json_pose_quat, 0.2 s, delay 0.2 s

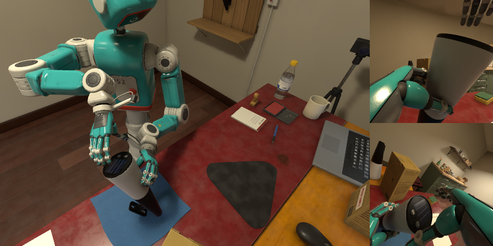R 418 75 286, 26 33 -91, 96 -3 26, 63, tips 10 -18 75, 14 82 74, 3 84 74, -9 83 72, -20 80 58. L 433 114 187, 88 -34 -32, -47 -73 -50, 53, tips 10 4 82, 14 -61 84, 3 -57 84, -8 -55 80, -18 -56 72. Camera 713 232 666, -73 0 -69, -5 100 4
{"right": {"position": [0.418, 0.075, 0.286], "rotation": [0.023, -0.685, -0.697, -0.211], "gripper": 0.063, "thumb": [0.010, -0.018, 0.075], "index": [0.014, 0.082, 0.074], "middle": [0.003, 0.084, 0.074], "ring": [-0.009, 0.083, 0.072], "little": [-0.020, 0.080, 0.058]}, "left": {"position": [0.433, 0.114, 0.187], "rotation": [0.053, -0.728, 0.361, -0.580], "gripper": 0.053, "thumb": [0.010, 0.004, 0.082], "index": [0.014, -0.061, 0.084], "middle": [0.003, -0.057, 0.084], "ring": [-0.008, -0.055, 0.080], "little": [-0.018, -0.056, 0.072]}}

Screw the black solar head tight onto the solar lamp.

{"right": {"position": [0.424, 0.070, 0.281], "rotation": [0.021, -0.566, -0.794, -0.219], "thumb": [0.010, -0.021, 0.074], "index": [0.014, 0.082, 0.075], "middle": [0.003, 0.083, 0.075]}, "left": {"gripper": 0.038, "thumb": [0.012, -0.015, 0.084], "index": [0.014, -0.053, 0.085], "middle": [0.003, -0.048, 0.082], "ring": [-0.008, -0.054, 0.080], "little": [-0.018, -0.057, 0.072]}}
